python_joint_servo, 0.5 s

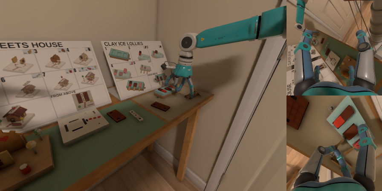R joints 52 71 -59 80 -97 72 -80, 513 -475 49, 12 1 -99, 15 -99 1, 0, tips 0 -5 123, 76 0 121, 0 7 123, -75 0 122. L joints 41 35 -10 113 -76 94 -128, 376 117 265, -19 -82 -54, -97 25 -4, 126, tips 0 73 123, 73 0 123, 0 -73 123, -73 0 123. Torso joints 440. Base. Camera 155 -49 265, 77 -48 -43, -53 -85 0
right.servo_j([0.910, 1.238, -1.023, 1.391, -1.686, 1.252, -1.390])
right.gripper.move(0.000)
right.move_thumb(0.000, -0.005, 0.123)
right.move_index(0.076, 0.000, 0.121)
right.move_middle(0.000, 0.007, 0.123)
right.move_ring(-0.075, 0.000, 0.122)
left.servo_j([0.717, 0.608, -0.169, 1.980, -1.323, 1.639, -2.242])
left.gripper.move(0.126)
left.move_thumb(0.000, 0.073, 0.123)
left.move_index(0.073, 0.000, 0.123)
left.move_middle(0.000, -0.073, 0.123)
left.move_ring(-0.073, 0.000, 0.123)
torso.move(0.440)
base.move(0.000, 0.000, 0.000)

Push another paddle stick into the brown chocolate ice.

right.servo_j([0.915, 1.220, -1.026, 1.362, -1.689, 1.250, -1.402])
right.move_thumb(0.000, 0.004, 0.118)
right.move_middle(0.000, -0.006, 0.115)
